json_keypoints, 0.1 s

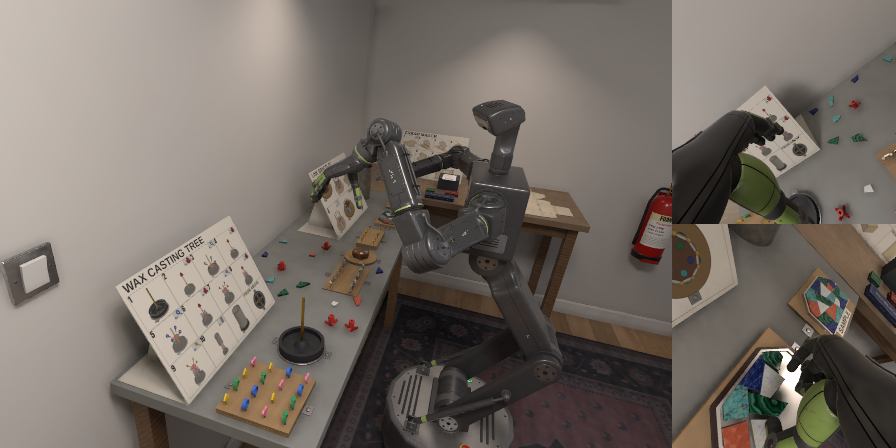R 406 -408 39, -1 16 -99, 12 -98 -16, 38, tips 15 10 113, 15 83 114, 6 43 74, -10 40 66, -22 39 60. L 427 389 360, 1 0 -100, -100 -1 -1, 96, tips 15 12 123, 21 -106 124, 4 -106 125, -13 -107 122, -28 -104 102. Base. Camera 125 1364 736, 27 -87 -40, -94 -33 7
{"right": {"points": [407.1, -427.6, 157.3, 402.9, -380.1, 43.5, 409.7, -436.5, 34.2], "thumb": [15.2, 10.4, 113.4], "index": [14.9, 82.7, 114.4], "middle": [6.4, 43.3, 73.8], "ring": [-10.0, 40.3, 65.9], "little": [-21.7, 39.1, 59.7]}, "left": {"points": [426.2, 389.0, 480.2, 369.4, 389.0, 359.6, 485.4, 389.7, 360.8], "thumb": [15.0, 12.0, 123.1], "index": [21.1, -105.7, 124.2], "middle": [4.0, -106.2, 125.3], "ring": [-12.6, -106.9, 121.5], "little": [-28.2, -104.4, 102.2]}, "base": [0.0, 0.0, 0.000]}

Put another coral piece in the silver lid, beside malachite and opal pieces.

{"right": {"points": [408.0, -426.4, 152.1, 403.7, -378.8, 38.3, 410.6, -435.5, 29.0], "thumb": [14.9, 10.4, 113.2], "index": [14.9, 82.6, 114.5], "middle": [6.0, 43.4, 73.2], "ring": [-10.1, 39.9, 65.3], "little": [-21.1, 39.1, 59.2]}, "left": {"points": [426.5, 389.4, 480.0, 369.7, 389.3, 359.5, 485.7, 390.1, 360.6]}}
